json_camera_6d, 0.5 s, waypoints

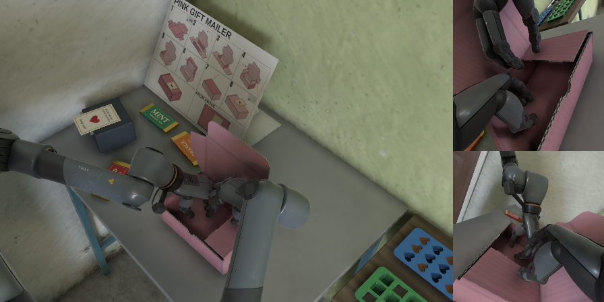R 0 140 1109, -18 49 85, -67 -69 26, 40, tips 17 19 123, 26 76 125, 6 76 124, -15 76 121. L -66 152 1201, 0 66 75, -97 19 -18, 26, tips 16 -25 123, 25 -67 124, 6 -68 124, -15 -70 121. Base. Camera 1024, 0 -66 -75
{"right": {"position": [0.000, 0.140, 1.109], "rotation": [-0.720, 0.524, -0.455, -0.671, -0.694, 0.262], "gripper": 0.040, "thumb": [0.017, 0.019, 0.123], "index": [0.026, 0.076, 0.125], "middle": [0.006, 0.076, 0.124], "ring": [-0.015, 0.076, 0.121]}, "left": {"position": [-0.066, 0.152, 1.201], "rotation": [0.260, 0.725, -0.638, -0.965, 0.193, -0.175], "gripper": 0.026, "thumb": [0.016, -0.025, 0.123], "index": [0.025, -0.067, 0.124], "middle": [0.006, -0.068, 0.124], "ring": [-0.015, -0.070, 0.121]}, "base": [0.000, 0.000, 0.000]}

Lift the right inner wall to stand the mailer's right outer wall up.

{"right": {"position": [0.021, 0.144, 1.085], "rotation": [-0.720, 0.523, -0.456, -0.658, -0.723, 0.208], "gripper": 0.053, "thumb": [0.018, 0.010, 0.124], "index": [0.026, 0.081, 0.125], "middle": [0.006, 0.081, 0.124], "ring": [-0.015, 0.081, 0.121]}, "left": {"position": [-0.071, 0.166, 1.214], "rotation": [0.260, 0.728, -0.634, -0.965, 0.173, -0.197], "gripper": 0.024, "thumb": [0.017, -0.028, 0.123], "index": [0.025, -0.067, 0.125], "middle": [0.006, -0.068, 0.124], "ring": [-0.015, -0.070, 0.121]}, "base": [0.000, 0.000, 0.000]}
